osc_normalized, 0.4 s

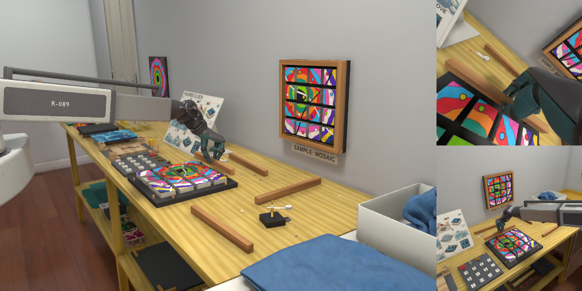R 684 445 866, -1 1 -100, 96 29 -1, 12, tips 15 32 122, 24 59 122, 6 59 123, -8 29 72, -16 29 64. Base. Camera 408 -886 1289, 21 94 -26, 97 -23 -4

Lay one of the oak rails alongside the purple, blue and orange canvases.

[-0.001, -0.006, -0.035, 0.000, 0.000, 0.000, 1.00, 0.000, 0.000, 0.000, 0.000, 0.000, 0.000, 0.000, 0.000, 0.000, 0.000, 0.000, 0.000, 0.000, 0.000, 0.000, 0.000, 0.000, 0.000]
